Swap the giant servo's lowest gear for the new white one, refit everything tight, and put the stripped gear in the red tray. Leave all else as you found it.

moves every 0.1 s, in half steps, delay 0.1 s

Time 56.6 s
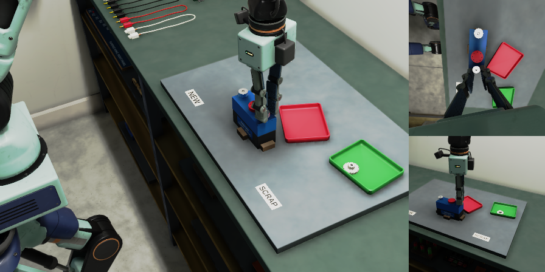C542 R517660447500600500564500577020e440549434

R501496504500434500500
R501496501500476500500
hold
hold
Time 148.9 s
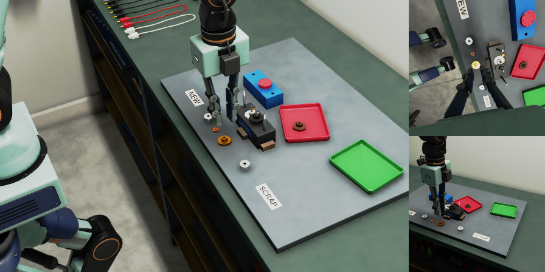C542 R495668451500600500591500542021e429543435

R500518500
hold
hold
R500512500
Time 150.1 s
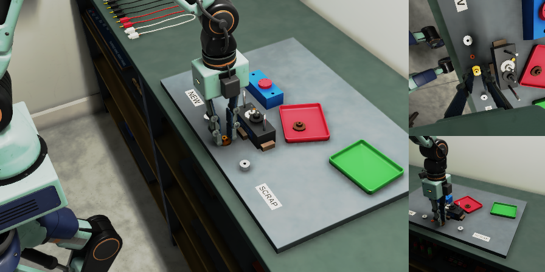C542 R495679451500600500591500542021e435546436

hold
hold
hold
hold
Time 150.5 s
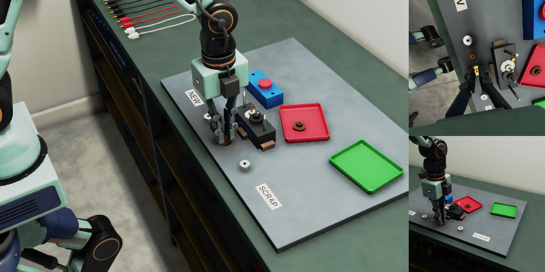C542 R495679451500600499591500542010e435546437

R499478499
R500452500
R501426501
R507414504
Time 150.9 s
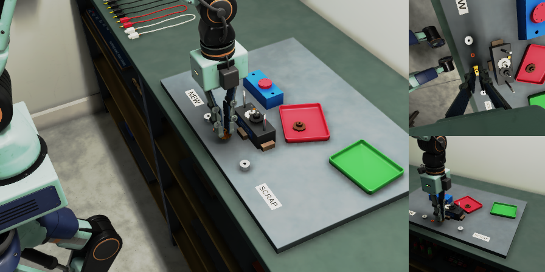C542 R495672451501600500591500542010e431544436

R525418514
R547440527501500501500
R564474538
R564502538
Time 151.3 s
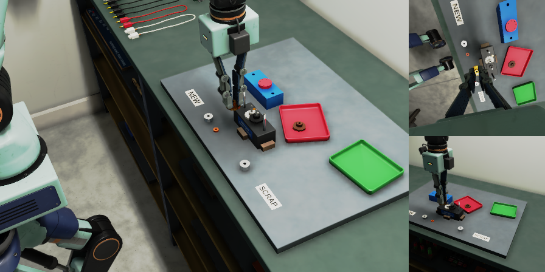C542 R502656455500600500591499542010e427542435

R544520527
R523528514
R507520504
hold
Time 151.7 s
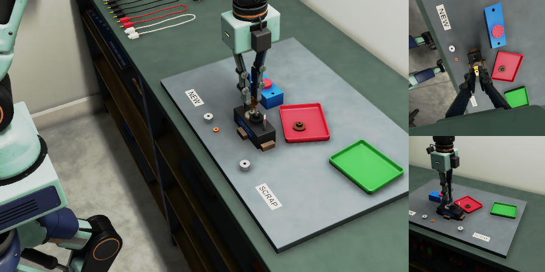C542 R510661460500600500591500542010e436548439

hold
hold
R500502500
hold
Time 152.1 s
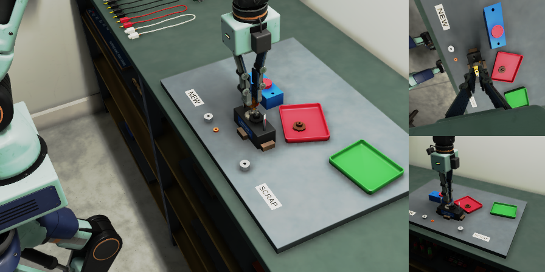C542 R510661460500600500591500542010e437548439

R500504500
R500506500
R500510500
R500510500
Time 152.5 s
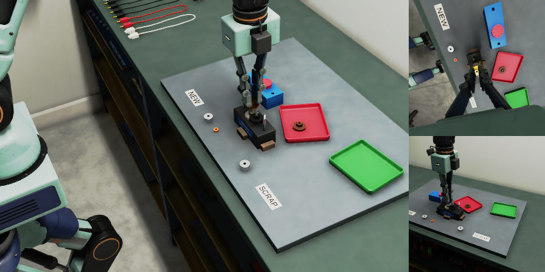C542 R510662460500600500591500542010e437548439

R500510500
R500512500
R500512500
R500510500
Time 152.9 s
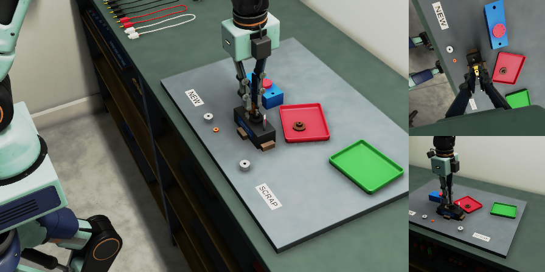C542 R510665460500600500591500542010e438549440

R500510500
R500510500
R500508500
R500506500
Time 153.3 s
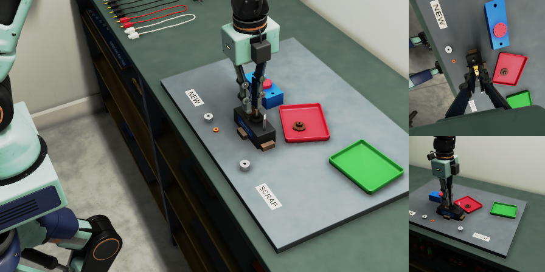C542 R510667460500600500591500542010e439549440

hold
R500500500
hold
hold
hold
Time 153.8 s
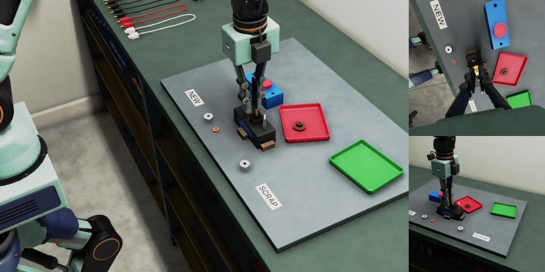C542 R510667460500600500591500542010e439549440

hold
hold
R500500500500500500510
hold
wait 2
